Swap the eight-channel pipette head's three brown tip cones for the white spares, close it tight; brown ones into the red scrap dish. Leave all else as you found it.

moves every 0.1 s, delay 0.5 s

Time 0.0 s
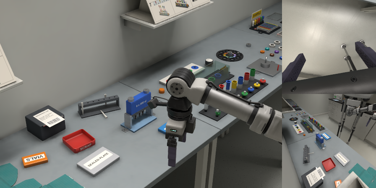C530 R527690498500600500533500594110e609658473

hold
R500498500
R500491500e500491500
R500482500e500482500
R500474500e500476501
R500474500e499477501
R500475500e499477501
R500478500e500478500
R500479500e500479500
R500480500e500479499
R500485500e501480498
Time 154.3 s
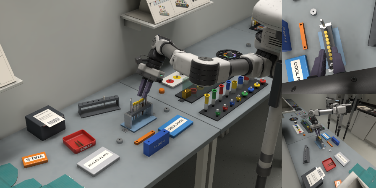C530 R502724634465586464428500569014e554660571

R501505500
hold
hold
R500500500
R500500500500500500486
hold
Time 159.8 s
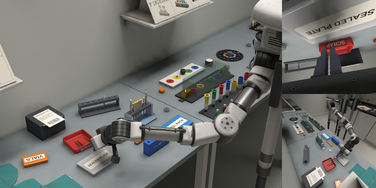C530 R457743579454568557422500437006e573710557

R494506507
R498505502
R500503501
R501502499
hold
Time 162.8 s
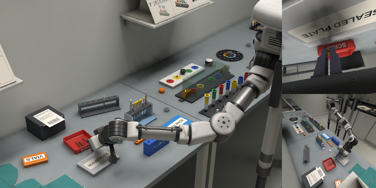C530 R455746581455570556422500437006e571710559

R502499497
R502499497
R502499497
R503499497
R504499495
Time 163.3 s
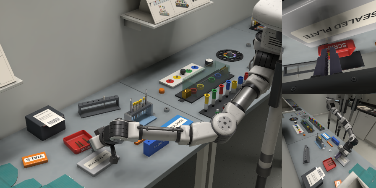C530 R455746580455570556422500437006e571710559

R504499495e504498496
R503499497e503496496
R501499498e501497498
hold
hold
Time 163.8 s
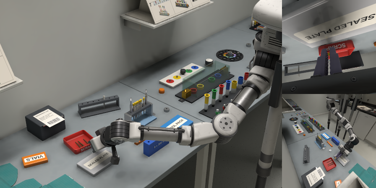C530 R456745579455570556422500437006e572710558

hold
R500496501498500500500
R500489503496502501500
R500478509491505504500
R500468515486509507500
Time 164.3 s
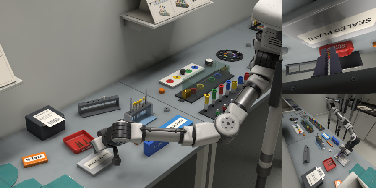C530 R458745577455570556422500437006e573709557

R500460521479514510500
R500456526474518511500e496467492
R500461533472519511500
R500469539472520510500
R500482547472521508500
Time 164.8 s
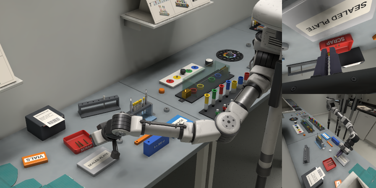C530 R458739579455573551420492441006e574707556

R501492551471521507500
R501498555471522505500e477472517
R501499556471522504500e473469523
R500499556471522502500e468469530
R501499556471522501500e467471538
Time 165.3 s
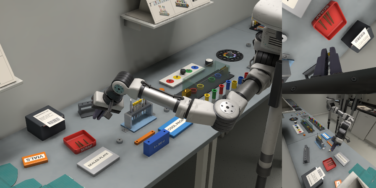C530 R458720595453583530412457481006e571693553

R501500557471522499500e467472545
R501499557471522498500
R501500555472521497500
R501502552474520496500
R500508542479516496500
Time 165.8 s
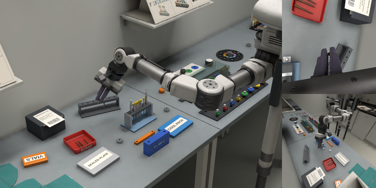C530 R458719623453588503419455539006e558679564

R500512530485511497500e488496536
R500514515492506498500
R501511506
R501508500
R500503500
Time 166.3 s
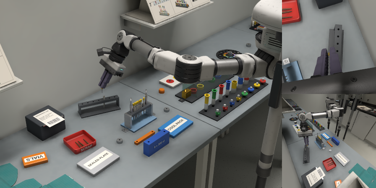C530 R459719651453586478442489580006e543667590

hold
hold
hold
R500501500
R500503500
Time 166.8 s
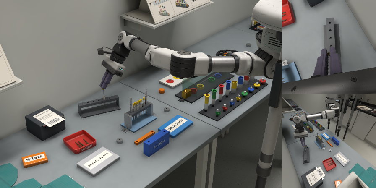C530 R459725657454584473448499585006e539668600

R500504500501500500500
R500504500
R500503500
R500503500
R500504500
R500504500
R500504500
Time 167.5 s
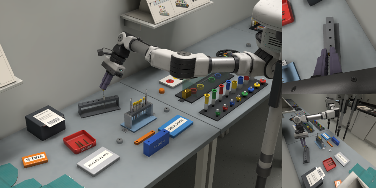C530 R459726657454585473448498585006e539668600

R500503501
R500503500
R500504500
hold
hold
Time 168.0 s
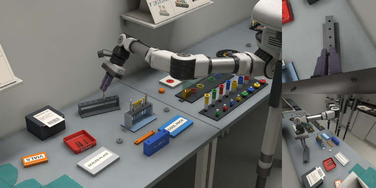C530 R459728657454585474448498585006e539670599

hold
R500505500
R501508500
R501511500
R500511500
R500510500
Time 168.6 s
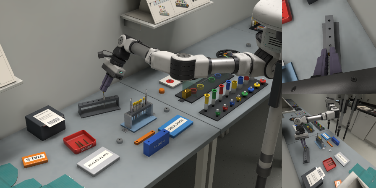C530 R459728657453584474448498585006e539670599

hold
hold
hold
R500502500
R500495500
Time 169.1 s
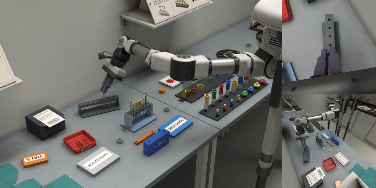C530 R459730657453584473448498585006e539671599

R500482500
R500466500e502481500
R502455499500499500500e503475500
R505451498500498500500e504475499
R514455494500496499500e506477494
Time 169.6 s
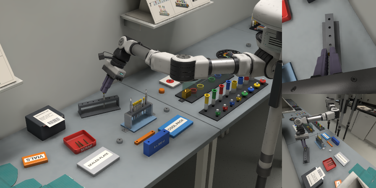C530 R459730657453584473448498585006e539671599

R526462490500493499500e508478489
R539472485500490499500e512479480
R548481481500489499500
R551488479500489499500
R551493479500489499500e514492474
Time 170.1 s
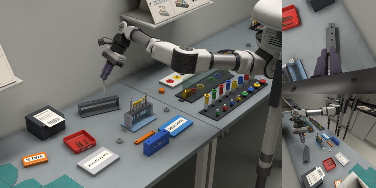C530 R461711656454585473446498584006e540663599

R544501480499491500500e514494475
R536508481499494500500e512498478
R524512485
R514512490500498499500
R506508495
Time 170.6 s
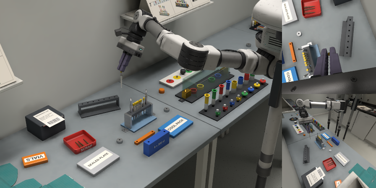C530 R482699647460585466433498574006e546654588

hold
hold
hold
R503504497
R506509495
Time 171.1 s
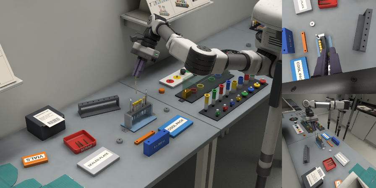C530 R496703640463585463427498569006e551653578

R508515492e506497493
R509519492500500499500e508490493
R507521494e505494496
R504520497
R501517499
R500513499
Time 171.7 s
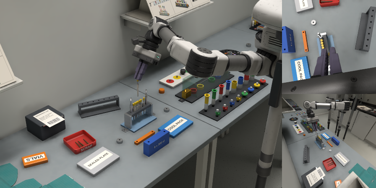C530 R498706638463585462427498569006e552655577

R500509500
R500510500
hold
hold
R500508500
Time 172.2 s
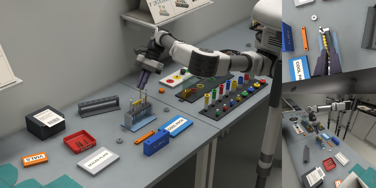C530 R500714636463585462427499569006e554654574

hold
R500507500
R500504500
R500501499
R501498498
R503496496
R504497496
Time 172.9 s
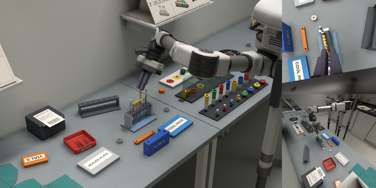C530 R500715636462584462427498569006e553655575

R504501496
R503504497
R501505499
R500503500
hold
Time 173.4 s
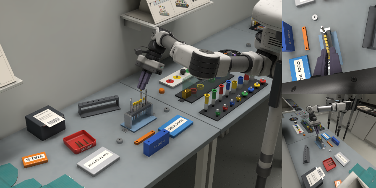C530 R501714635463585463427499569006e554655574

hold
hold
R499501501e499496504
R498502502499500499500e498497504
R498503502
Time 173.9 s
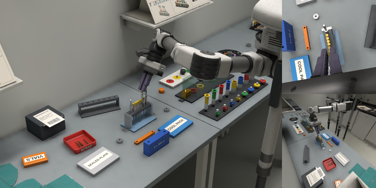C530 R502716634463585462427499569006e555655572

R499505501
R500506499
R501506499
R502505499
R502505499
R501506499
R501506499
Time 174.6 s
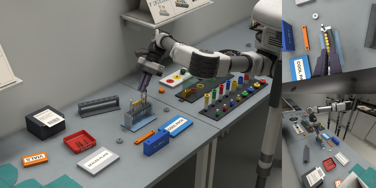C530 R501717635464585462427500569006e554655574

R500506500
R500505500
R500506500
R500506500
R500506500
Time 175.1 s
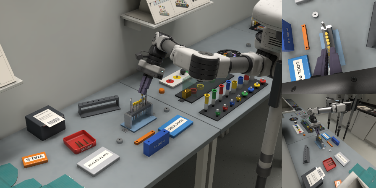C530 R502720634464585462427500569006e554656573

R500506500
R500506500
R500505500
R500505500
hold
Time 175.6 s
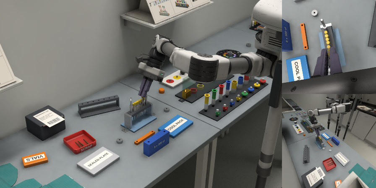C530 R502723634464585462427500569006e553658573

R500502500
hold
hold
R500500500500500500510
R500500500500500500508
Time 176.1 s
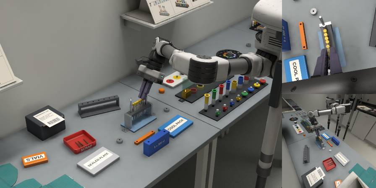C530 R502726634464585462427500569006e553660573

hold
hold
hold
hold
hold
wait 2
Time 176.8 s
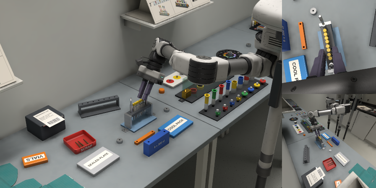C530 R502726634464585462427500569016e553660573

R500495500e501495500
R500488500e503489499
R501479497501500500500
R501474492502500499500
R502476481504500497500
R503483470506500494524
R504492458508500492500
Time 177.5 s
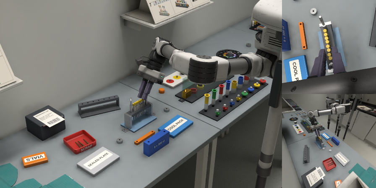C530 R502725634464585462427500569014e553659573

R504500451509500491500e536509462
R504511453510500490500e535514465
R504520459510500490500
R503532469510500490500
R502541477510500491500
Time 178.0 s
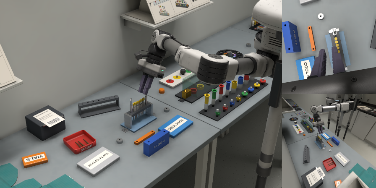C530 R503714625469589468427500569014e560655566

R501544485509500491500e509530490
R501542491509500492500e503526496
R501538496508500493500
R500534499507500494500
R500525500504500495500
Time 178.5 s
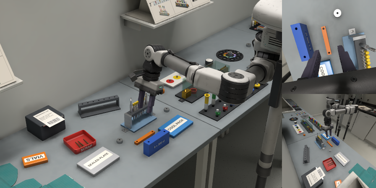C530 R505724605485598484428500569038e575664550

R500516500503500497500
R500507500
R500503500
hold
R500500500
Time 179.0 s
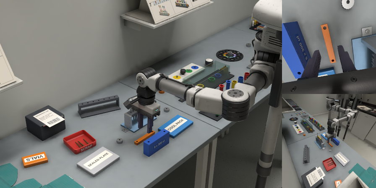C530 R505744601498600499428500569038e577679547

R500500500
R500503500
R500506500
R500511500
R500514500
R500513500500501500500e500503500
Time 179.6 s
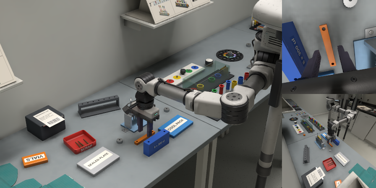C530 R505746602500600500428500569038e577682547

R500509500
R500504500
hold
hold
R500500500500500500471
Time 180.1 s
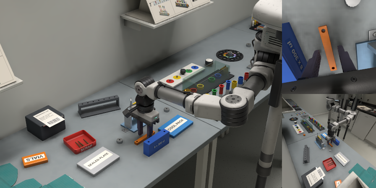C530 R505751602500600500428500569038e577684547

hold
hold
hold
hold
hold
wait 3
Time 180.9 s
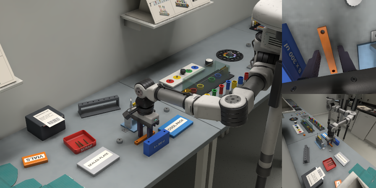C530 R505753602500600500428500570034e577684547

hold
R500495500
R500487500
R500475500
R500465501
R499456502
R499452506e496472503
R498450510
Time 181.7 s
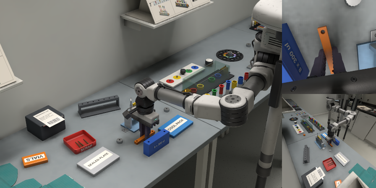C530 R505752602500600500428500570015e577684547

R497451515
R495458522
R494466529
R492478537500499500500e476485521
R491488542e474488524
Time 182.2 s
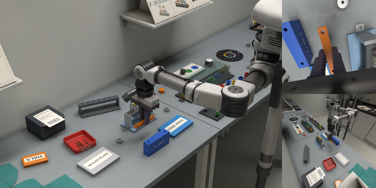C530 R505731603500600500428500570015e577675547

R491497542500500500500e475493524
R492502536
R495504525
R497505515
R498503506
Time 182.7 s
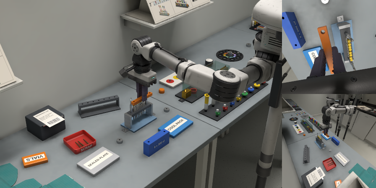C530 R502714617500600500428500569015e569665554

R499501502
hold
hold
R501501500
R501503500
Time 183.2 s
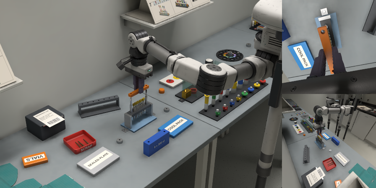C530 R499715631500600500428500569015e559664564

R501504500
R500505500
R500506500
R500506500
R500506500
R500506500
R500506500
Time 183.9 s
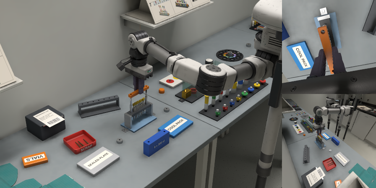C530 R499716631500600500428500569015e559665564

R500506500
R500506500
R500505500
R500505500
R500506500
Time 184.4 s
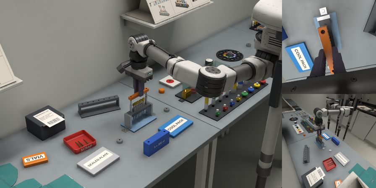C530 R499719631500600500428500569015e559667564

R500506500
R500506500
R500505500
R500505500
R500504500
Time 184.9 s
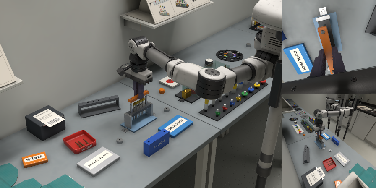C530 R499722631500600500428500569015e559668564

R500503500
hold
hold
R500501500500500500515
hold
